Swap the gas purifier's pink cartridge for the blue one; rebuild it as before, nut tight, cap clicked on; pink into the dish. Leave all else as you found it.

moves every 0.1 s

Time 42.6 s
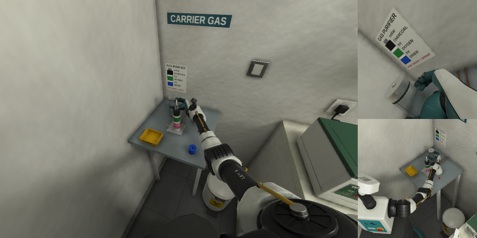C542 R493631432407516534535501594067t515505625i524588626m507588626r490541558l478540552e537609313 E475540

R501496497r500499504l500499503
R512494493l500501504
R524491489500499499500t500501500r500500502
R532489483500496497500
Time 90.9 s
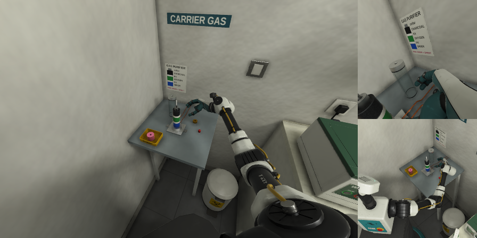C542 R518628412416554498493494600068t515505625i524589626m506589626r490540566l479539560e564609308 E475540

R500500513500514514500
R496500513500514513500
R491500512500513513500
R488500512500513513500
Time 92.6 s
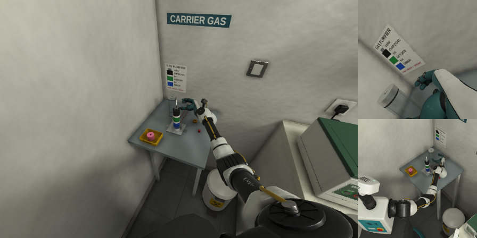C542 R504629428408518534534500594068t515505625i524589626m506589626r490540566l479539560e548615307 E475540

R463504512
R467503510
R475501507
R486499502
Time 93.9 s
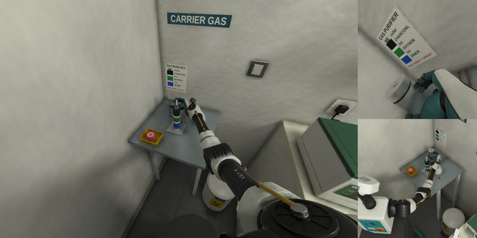C542 R492631433408518534534500594050t515513625i524579626m506578626r490540566l479539560e536608314 E475540

Rt501507499i500497499m500495498r500500499l500500499
Rt501516498i499495499m500493498r500500497l501500497
R499495498t501521497i499492499m500491498
R500484497r500500497l501501497
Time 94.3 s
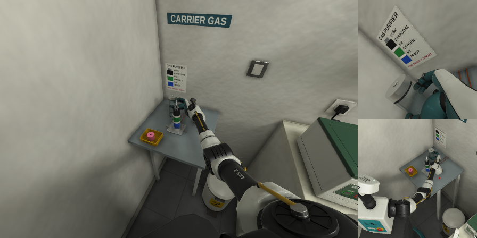C542 R492631432408518534534500594048t515514624i523577625m506577625r490540563l479539557e536608314 E475540

R500470496500498500500t501520498i499490499m500489498r500500497l501500497
R501457491500495500500r500500497l500500498
R503449486500492501500t502519497r500500497l500500498
R504447482500489501500
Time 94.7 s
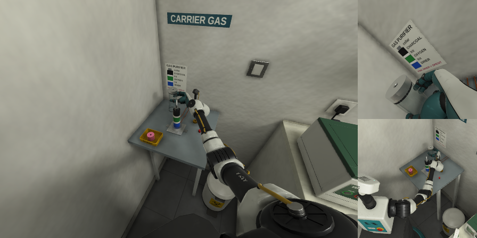C542 R493615429405518526527501596048t514513624i523577625m506577626r490540559l479539554e539611311 E475540

R504446481500487500500t503520497m500489497r500501497l500501498
R504447480500486500500
R504446480501486500500
R504447480500487501500t502520497r499501499l500501499
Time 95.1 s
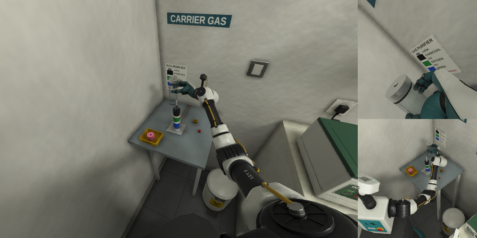C542 R494594421402518509509501600048t515513624i523577625m506577626r490541557l479540552e548608313 E475540

R503447479500486501500
R503447479500486501500
R504447478501485500500i500491499r500502499l500501499
R505450476500485500500
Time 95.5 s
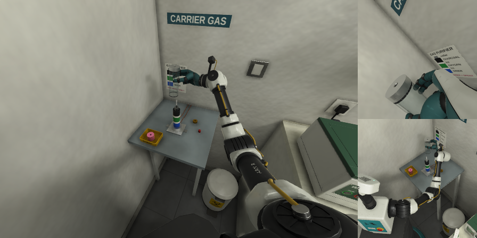C542 R496574412402517489489501599048t515513624i524577625m506577626r490542556l478542551e554600317 E475540

R505456473500484500500
R505477470500484500500
R505500470500485500500
R504518477500489500500
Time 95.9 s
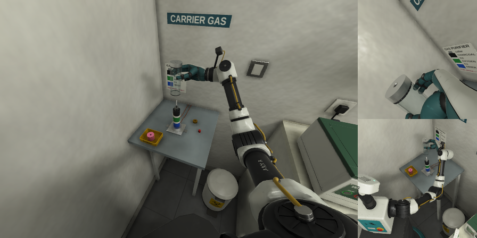C542 R498567402406517471471501596048t515513624i524577626m506577626r490543556l478542551e560595319 E475540

R502521487500494501500
R500515494
hold
hold
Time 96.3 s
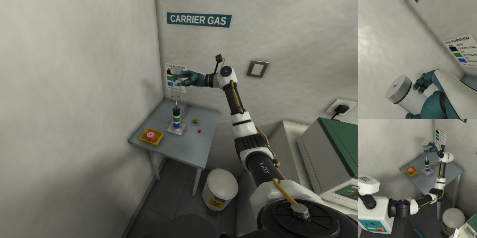C542 R498574398407516466466501594048t515513624i524577626m506577626r490543556l478542551e563598316 E475540

hold
R499510499501500498500
R499524499502499497500
R499536499502499497500
R499537499502500498500
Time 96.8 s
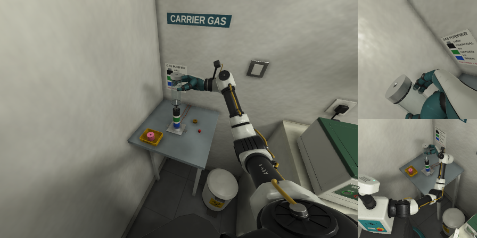C542 R498580398408519466465500594048t515513624i524577626m506577626r490543556l478542551e562600315 E475540

R500533499
R500528498500500499500
R499523498
R499520498
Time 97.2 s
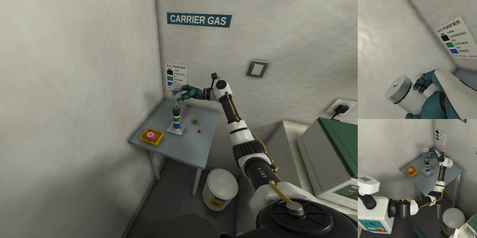C542 R498595398408521466465500594048t515513624i524577626m506577626r490543556l478542551e562603313 E475540

R499512498
hold
hold
hold
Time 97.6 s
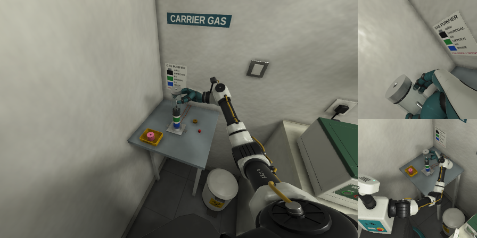C542 R498599398408521466465500594048t515513624i524577626m506577626r490543556l478542551e562604312 E475540

Rt503520497
R501498499501500501500
R502499499
R501502498
R500504498
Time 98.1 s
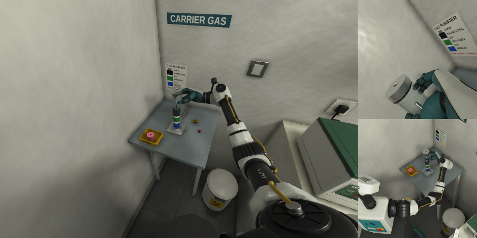C542 R499600399408520466466499594048t516513624i524577626m506577626r490543556l478542551e562604312 E475540

R499504498
R499503498
R499503498
R500504498
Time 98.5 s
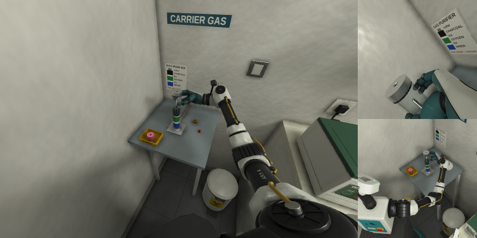C542 R499602398408520466465499594048t516513624i524577626m506577626r490543556l478542551e562605312 E475540

R500504499
R500504498
R499503498
R499503498
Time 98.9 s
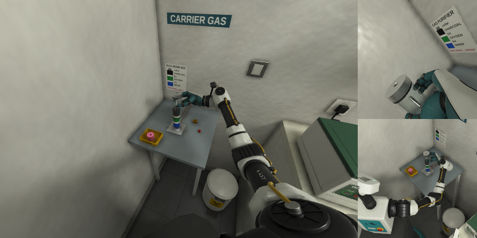C542 R499605398408520466465499594048t516513624i524577626m506577626r490543556l478542551e561605311 E475540

R499503499
R500504499
R500504498
R500504498
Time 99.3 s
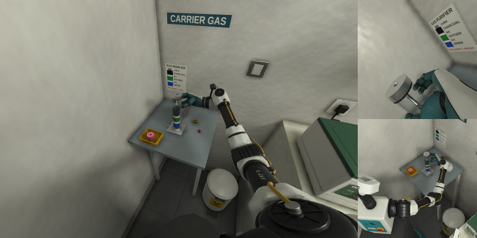C542 R499607399408520466465499594048t516513624i524577626m506577626r490543556l478542551e561606311 E475540

R499504498
R499503498
R499503498
R499502498
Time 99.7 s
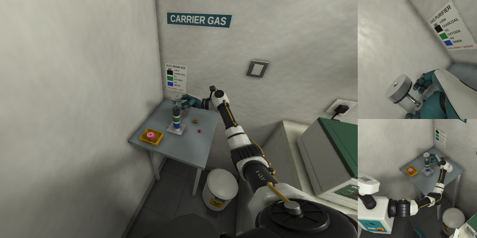C542 R499609398408520466466499594048t516513624i524577626m506577626r490543556l478542551e560606311 E475540

hold
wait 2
R500498498
R500498498501501500500
R500499498
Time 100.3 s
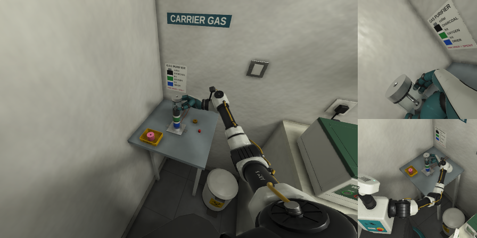C542 R499610398408520467466499594048t516513624i524577626m506577626r490543556l478542551e561607311 E475540

R500500498501500500500
R500501498
R499502499
R499502499
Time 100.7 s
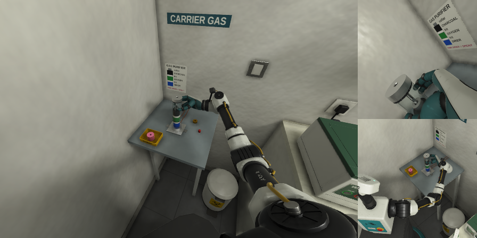C542 R499611398408521467466498594048t516513624i524577626m506577626r490543556l478542551e560607311 E475540

R499502498
R500501498
hold
hold
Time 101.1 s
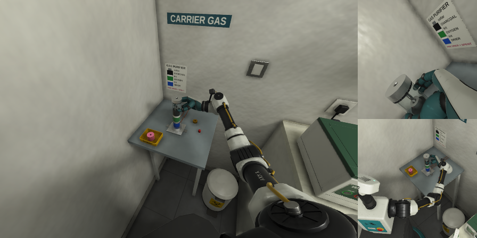C542 R499613398408521467466498594048t516513624i524577626m506577626r490543556l478542551e560607311 E475540

hold
R499507498
R499516499
R499521499
R499519499500500499500
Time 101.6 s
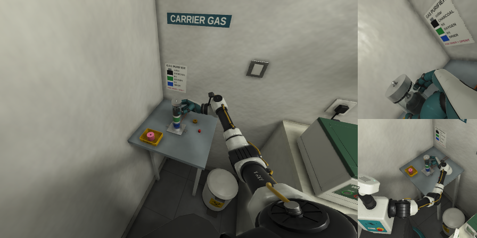C542 R499617399408521467466498594048t516513624i524577626m506576626r490543556l478542551e558607311 E475540

R499514498
R499509498
R500503498
hold
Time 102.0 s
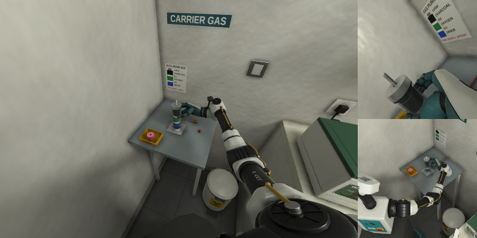C542 R499624398408521467466498594048t516513624i524577626m506576626r490543556l478542551e557608311 E475540

hold
Rt500510499i499496499m500495499
Rt501500500i500499500m500499500
Rt500498500i500502500m500502500
Rt500496500i500504500m500504500
Rt500492500i500511500m500511500r500499502l500499501
Rt500494500r500497503l501497503
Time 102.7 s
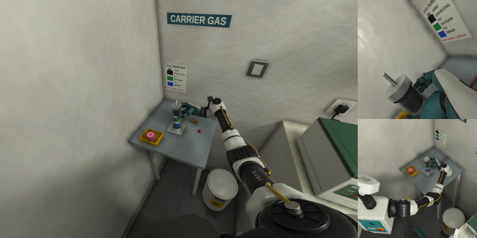C542 R499624399408521467466498594059t516508625i524583626m507582626r490543556l478542551e557608311 E475540

Rt499498500i500505500m500505500r500498506l500499504
R501497499r500499504l500499503
R512494503l500501504
R525491508r500500502l501499504
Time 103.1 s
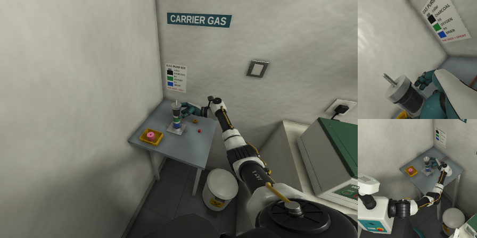C542 R499623399408521467466499594067t515506624i524588626m507588626r490540561l478540555e558607312 E475540

R533491511502500496500r500500502l501499504
R532494511504499491500r500500502
R523498508506498486500r500500502
R513502504508498483500r500500502
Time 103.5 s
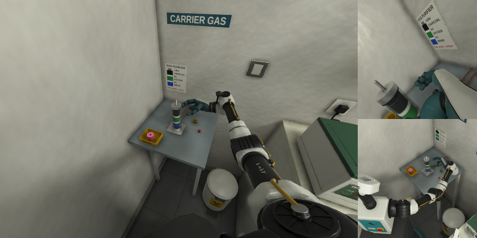C542 R513622404411532467465498594066t515506624i524588626m507587626r490540564l479539559e559598317 E475540

R506505501508498482500r500500502
R506505501508498482500
R506505502508498483500
R506504502509498483500
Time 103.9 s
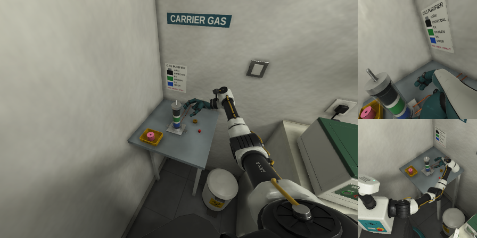C542 R516626406423556470461497592066t515506624i524588626m507587626r490540566l479539560e559598318 E475540

R506505502509498482500
R506505501508498482500
R506506501508498483500
R505506501508498483500
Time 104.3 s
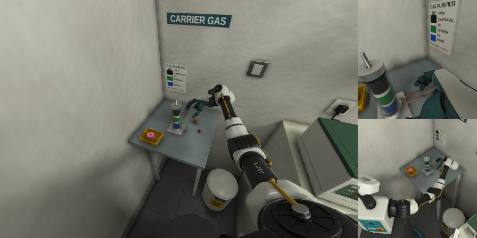C542 R520629407440576475458496591066t515506624i524588626m507587626r490540566l479539560e557599317 E475540

R505505502508498483500
R505505502508498482500
R505506501508498482500
R505507501508498483500
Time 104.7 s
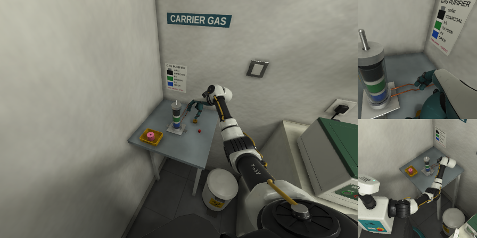C542 R523633409461591483455497589066t515506624i524588626m507587626r490540566l479539560e553602317 E475540

R506506501509498483500
R505506501509498483500
R505507501508498482500
R504507501507498483500
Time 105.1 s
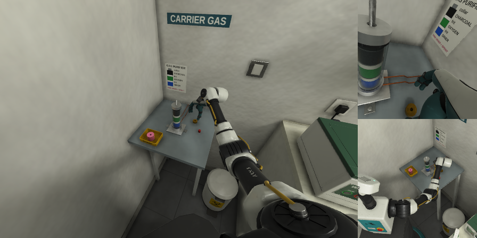C542 R526637410485599493451498587066t515506624i524588626m507587626r490540566l479539560e549605315 E475540

R504505501506499486500
R503504500505499490500
hold
R500500499501499498500
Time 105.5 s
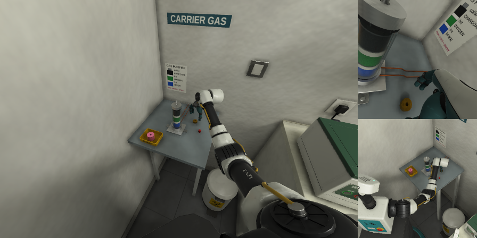C542 R528639411499600500450500587066t515506624i524588626m507587626r490540566l479539560e547608314 E475540

hold
hold
hold
R500510499t500511500i500489500m500489500
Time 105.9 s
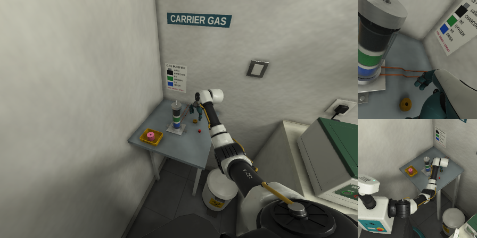C542 R528639411500600500450500586066t515506625i524587626m507587626r490540566l479539560e546608314 E475540

R500523499
R500530499i500495500m500494500
R500524500i500497500m500497499
R500514499501501500500i499497500m500497499
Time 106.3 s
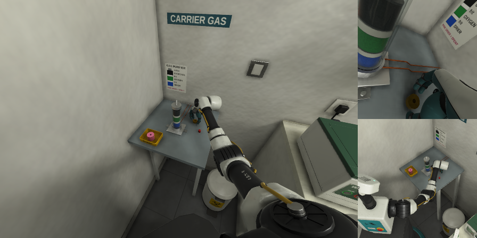C542 R529651412500600499450500586045t515517625i524578626m507577625r490540566l479539560e545609313 E475540

Rt501506499i499494499m500494499r500500498l500500498
Rt500501500i500499500m499500500r499500500l501500500
Rt500499500m500502500r500500501l500500501
Rr500500501l500500501
Rt500511500i500487500m500488500
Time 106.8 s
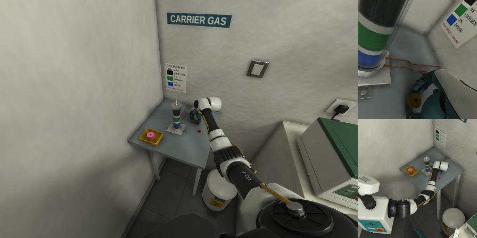C542 R529651412500600500450500587042t515518624i524575626m506576625r490540566l479539560e545610312 E475540

R499499499m500488500
R499500499t500512500m500488500
Rt500501500i500497499m500499500
Rt501509497i499494498m500497498r500500499l500500499
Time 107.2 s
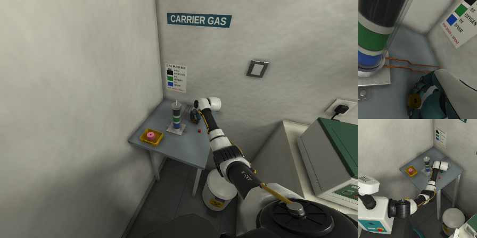C542 R529651412500600500450499587026t515524625i524566626m506566626r490540566l478539560e545610312 E475540

Rt502519494i498490497m500493496r500500497l501500497
R500499498t503524492i498488496m499490496
Ri498488496r500500497l501501497
R500491498500499500500t502520495i498489497m500491497r500500497l501501497
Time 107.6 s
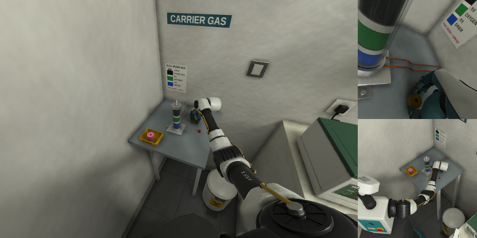C542 R529652412500600500450500587024t515526624i524565625m506566625r490540563l479539557e545610312 E475540

R499477498t502516496i499490498m500493498r500500497
R496460498500497500500r500500497l500500498
R491449495500493499500r500501497l500500498
R487444493500489499500t502519495i498489497m500491497l500500498
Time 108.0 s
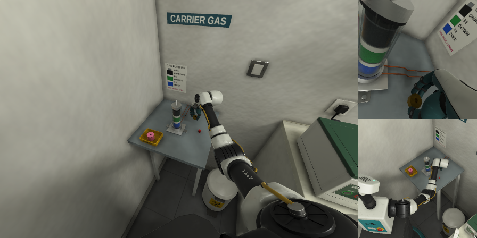C542 R527639411500600500446500584024t515526624i524565626m506566625r490540559l479540554e546607314 E475540

R485443492500487500500t502521494i498488496m500490496r500501498l500501498
R485442492500486501500t502523493i498487496r500501498
R484442492500486500500t503523493m499490496
R483443491500486500500r499501499l500501499
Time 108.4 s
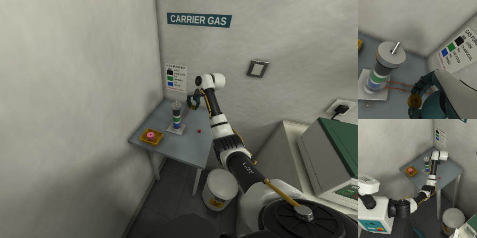C542 R522620409500600500433500574024t514526624i525564626m506566625r490541557l478541552e544600319 E475540

R481444490500486500500r499501499
R479446489500485500500
R475448487500484500500
R468459484499484500500
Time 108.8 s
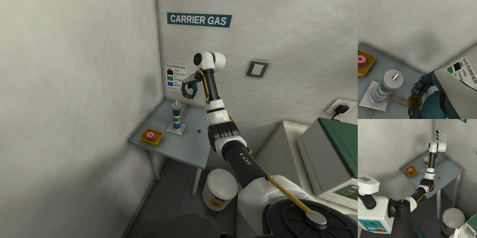C542 R513596405500600501418500557024t515526624i525564626m506566625r490542556l478542551e538589325 E475540

R460475481499485500500
R461493481499488500500
R472508486500492500500
R485511491500496500500
